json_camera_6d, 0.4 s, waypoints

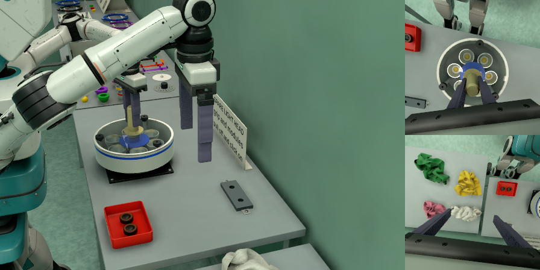R -15 7 972, 0 88 47, -27 -45 85, 128. L -225 -47 1594, 0 88 47, -62 -37 70, 33. Camera 866, 0 -88 -47
{"right": {"position": [-0.015, 0.007, 0.972], "rotation": [-0.964, 0.126, -0.236, -0.268, -0.453, 0.850], "gripper": 0.128}, "left": {"position": [-0.225, -0.047, 1.594], "rotation": [-0.787, 0.291, -0.544, -0.617, -0.368, 0.696], "gripper": 0.033}}

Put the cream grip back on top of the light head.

{"right": {"position": [-0.015, 0.007, 0.972], "rotation": [-0.964, 0.126, -0.236, -0.268, -0.453, 0.850], "gripper": 0.128}, "left": {"position": [-0.225, -0.047, 1.594], "rotation": [-0.789, 0.282, -0.546, -0.615, -0.375, 0.694], "gripper": 0.057}}
